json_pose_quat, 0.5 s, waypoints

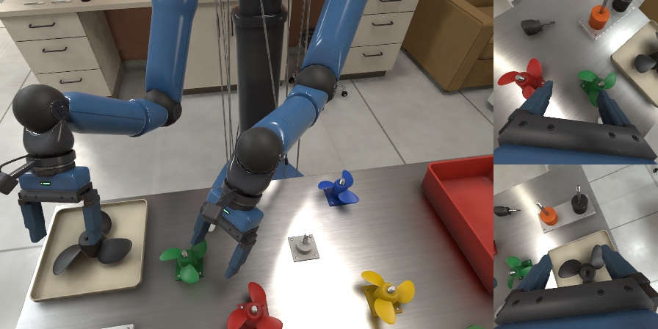R 576 -467 143, 51 -10 -86, -19 -98 0, 94. L 626 -208 91, 34 -42 -84, -78 -63 0, 84. Camera 883 -177 631, -65 8 -75, 14 99 -1
{"right": {"position": [0.576, -0.467, 0.143], "rotation": [0.024, 0.959, -0.091, 0.267], "gripper": 0.094}, "left": {"position": [0.626, -0.208, 0.091], "rotation": [0.122, 0.865, -0.413, 0.257], "gripper": 0.084}}

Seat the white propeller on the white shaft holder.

{"left": {"position": [0.476, -0.203, 0.063], "rotation": [0.127, 0.818, -0.525, 0.198]}}
